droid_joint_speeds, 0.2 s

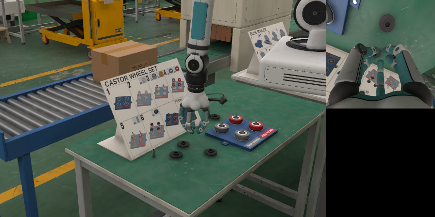R joints -3 49 127 -1 4 -49, 416 17 91, 0 0 -100, 62 79 0, 26, tips 0 -21 147, 19 -6 146, 12 17 147, -13 17 147, -20 -6 147. Torso joints 876. Base. Camera -47 1240 722, 40 -83 -39, -90 -44 1

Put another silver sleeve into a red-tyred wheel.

[-0.42, 0.10, -0.48, -0.16, 0.38, 0.58, 0.84, 0.000, 0.000, 0.000, 0.000, 0.000, 0.000, 0.000, 0.000, 0.000, 0.000, 0.000, 0.000, 0.000, 0.000, 0.000, 0.000, 0.000, 0.000, 0.00]
